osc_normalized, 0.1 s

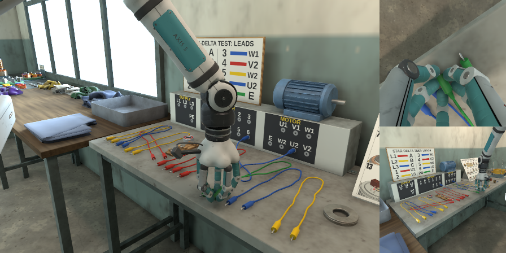R 609 -134 27, 0 0 -100, 94 34 0, 26, tips 0 -20 147, 13 -4 148, 12 17 147, -13 17 147, -12 -4 148. Camera 290 -667 403, 40 86 -31, 91 -42 -1

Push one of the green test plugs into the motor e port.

[0.000, 0.000, 0.000, 0.000, 0.000, 0.000, 0.90, 0.000, 0.000, 0.000, 0.000, 0.000, 0.000, 0.000, 0.000, 0.000, 0.000, 0.000, 0.000, 0.000, 0.000, 0.000]
